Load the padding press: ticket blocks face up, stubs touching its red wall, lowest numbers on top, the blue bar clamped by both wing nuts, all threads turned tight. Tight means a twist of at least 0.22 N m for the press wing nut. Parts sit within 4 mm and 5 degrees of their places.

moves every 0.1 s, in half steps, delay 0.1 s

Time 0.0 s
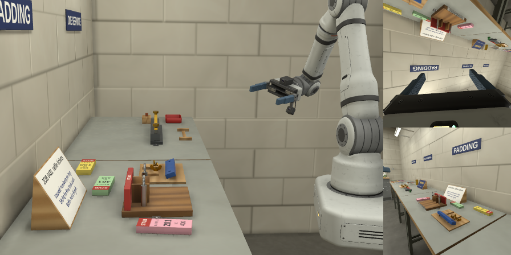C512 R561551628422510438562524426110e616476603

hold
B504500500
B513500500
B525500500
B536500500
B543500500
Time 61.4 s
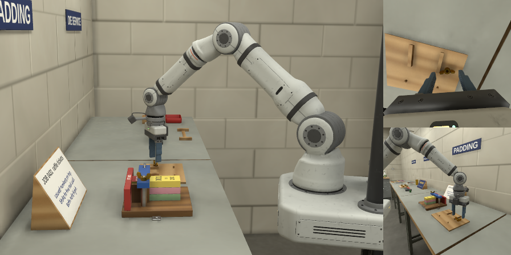C512 R469619659500600500459500591056e532504616

R500520500500502500460
R500508500500500500460
R500500500500500500460
R500498500500500500460
R500498500500500500460
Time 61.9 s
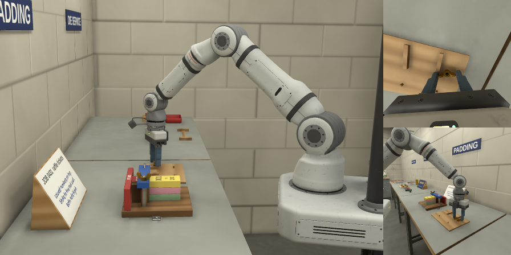C512 R469622659500600500460500592043e531506617

R500500500500500500490
R500500500500500500490
R500500500500500500490
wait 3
R502490500
R502476498
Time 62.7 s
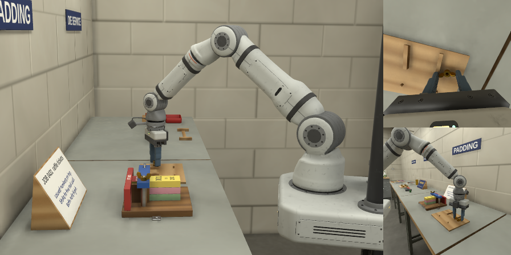C512 R469622659500600500460500592043e531506617

R502446496
R499420488
R498406466500496500500
R499412440500492500500
R497434410500488500500
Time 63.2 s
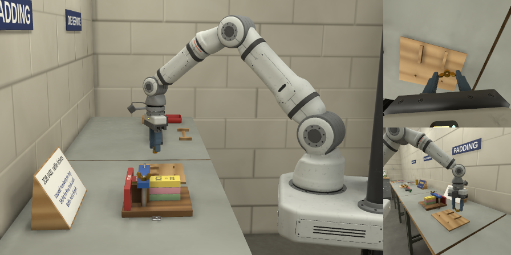C512 R469606655500600500459500591043e535499612

R496456386498484500500
R493468372498482500500
R493470370500482500500
R495472370500484500500
R495472368498484500500
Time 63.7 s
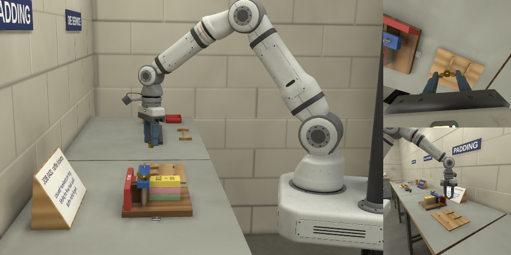C512 R467595625500600500446500584043e541488596

R495472368498482500500
R493472370498482500500
R493476380498484500500
R494482396498484500500
R498498426500488500500
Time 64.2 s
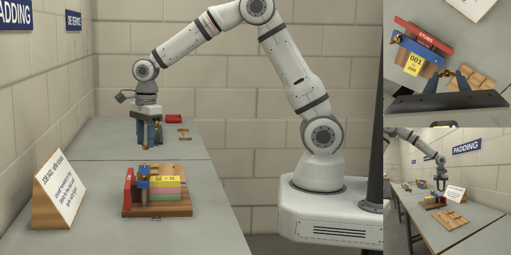C512 R466588593500600500434500576043e546482581

R498514456500492500500
R499520482
R500518494498498500500
R500512500
R500506500
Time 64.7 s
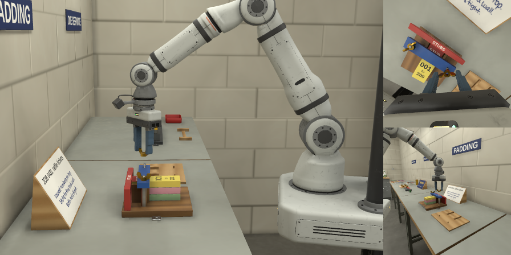C512 R465591585500600499430500572043e545482577

hold
hold
hold
R502502502
R504504504
R504508506
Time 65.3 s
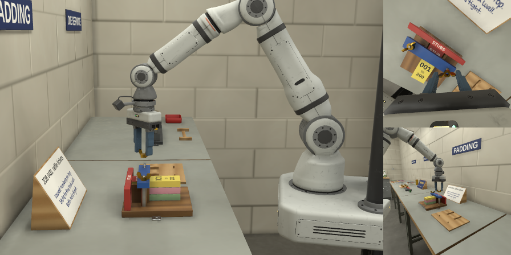C512 R466592585500600499430500572043e545482577

R504512506
R502516502
R500518500
R500516500
R500514500
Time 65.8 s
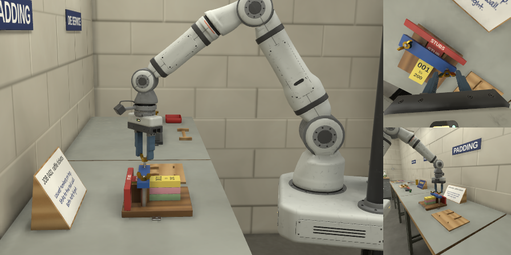C512 R466596586500600499430500572043e544483578

R500510500
R500506500
hold
hold
hold
R500506500500514500500
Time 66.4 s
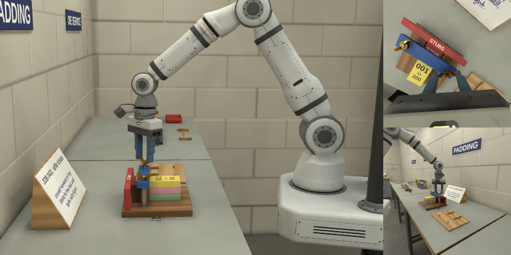C512 R466598586500600499430500572043e543484578

R500510500500534500500
R500508500500566498500
R500502500500592500500
R500502500498606500500
R500502500498602500511
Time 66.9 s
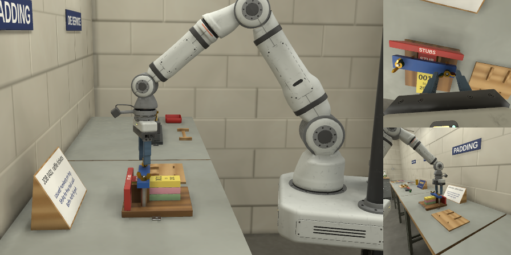C512 R466599586500600500474500597043e542484578

R500502500498568498500
hold
hold
R498498500500500500500
R488498503
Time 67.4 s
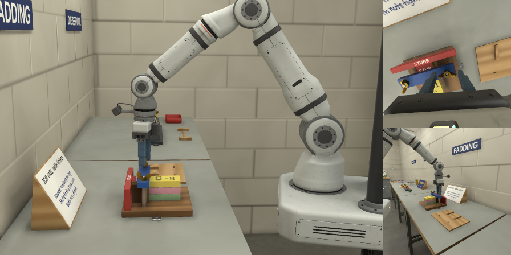C512 R466599586500600499513501599054e542485578

R474498509
R470498530
R475498551
R503498562
R533500556
